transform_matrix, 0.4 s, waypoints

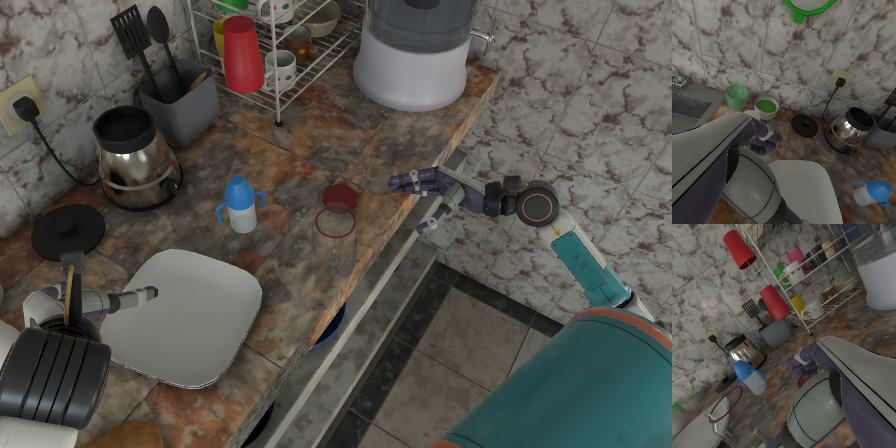R 593 -46 138, -15 95 -29, 99 16 2, 93, tips 15 -10 122, 21 103 119, 4 105 123, -13 105 119, -28 102 98. L 393 421 312, 62 -45 -64, -38 -89 26, 93, tips 15 10 122, 21 -103 119, 4 -105 123, -13 -106 119, -28 -101 98. Camera 3 248 886, 60 -16 -79, -22 -97 4
right matrix: -0.062 0.987 -0.151 0.593 0.282 0.163 0.945 -0.046 0.957 0.016 -0.289 0.138; gripper: 0.093; thumb: 0.015 -0.010 0.122; index: 0.021 0.103 0.119; middle: 0.004 0.105 0.123; ring: -0.013 0.105 0.119; little: -0.028 0.102 0.098
left matrix: 0.685 -0.383 0.620 0.393 -0.086 -0.887 -0.453 0.421 0.724 0.257 -0.640 0.312; gripper: 0.093; thumb: 0.015 0.010 0.122; index: 0.021 -0.103 0.119; middle: 0.004 -0.105 0.123; ring: -0.013 -0.106 0.119; little: -0.028 -0.101 0.098

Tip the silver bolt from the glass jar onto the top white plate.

right matrix: -0.049 0.969 -0.241 0.606 0.176 0.246 0.953 -0.004 0.983 0.004 -0.183 0.084
left matrix: 0.685 -0.383 0.620 0.393 -0.086 -0.887 -0.454 0.421 0.724 0.258 -0.640 0.311
